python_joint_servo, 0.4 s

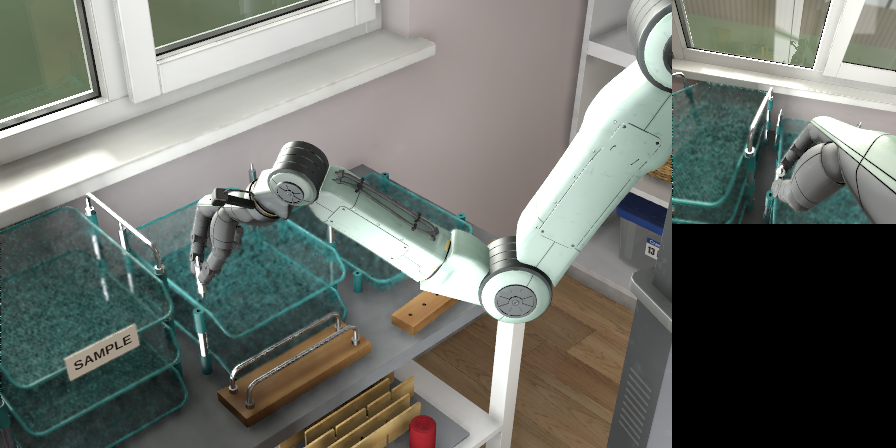R joints -65 18 106 -17 -83 59, 383 557 209, -7 43 -90, 99 16 0, 1, tips 19 41 148, 22 68 150, 8 54 76, -14 52 68. Torso joints 638. Base. Camera -743 680 1032, 79 -24 -56, -31 -95 -3
arm.servo_j([-1.126, 0.316, 1.849, -0.302, -1.453, 1.038])
arm.gripper.move(0.001)
arm.move_thumb(0.019, 0.041, 0.148)
arm.move_index(0.022, 0.068, 0.150)
arm.move_middle(0.008, 0.054, 0.076)
arm.move_ring(-0.014, 0.052, 0.068)
torso.move(0.638)
base.move(0.000, 0.000, 0.000)

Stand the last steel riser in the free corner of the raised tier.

arm.servo_j([-1.140, 0.323, 1.791, -0.322, -1.412, 1.078])
arm.gripper.move(0.000)
arm.move_thumb(0.020, 0.050, 0.145)
arm.move_index(0.023, 0.060, 0.147)
